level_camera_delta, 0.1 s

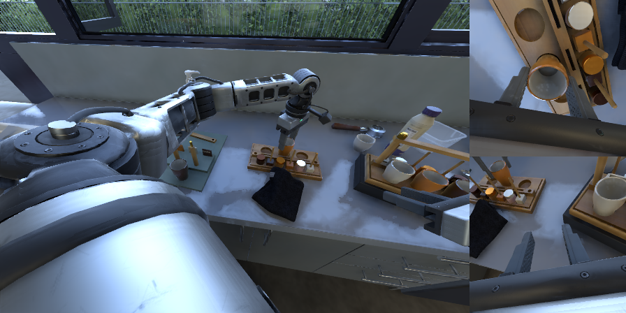R 377 315 191, -19 58 80, 97 0 23, 41. L 190 368 439, 1 100 1, -76 1 -65, 52. Base. Head 48 45. Camera 439, 0 71 71, 100 0 0

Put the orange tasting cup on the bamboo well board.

R500500500 L500504499500500500489 B500500500
